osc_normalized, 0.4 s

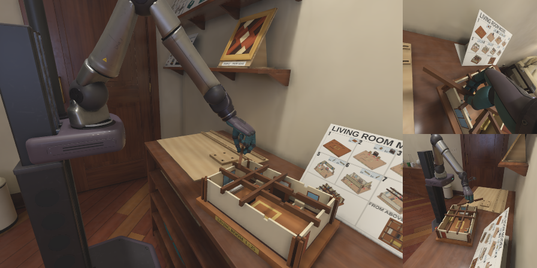R 542 -238 167, 0 0 -100, 72 -69 0, 5, tips 15 36 124, 23 57 126, 6 57 125, -10 43 56, -22 42 51. Base. Camera 71 -766 460, 46 83 -32, 88 -48 2

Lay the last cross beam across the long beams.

[-0.037, -0.573, 0.013, 0.009, 0.001, -0.372, 1.00, 0.000, 0.000, 0.000, 0.000, 0.000, 0.000, 0.000, 0.000, 0.000, 0.000, 0.000, 0.000, 0.000, 0.000, 0.000, 0.000, 0.000, 0.000]
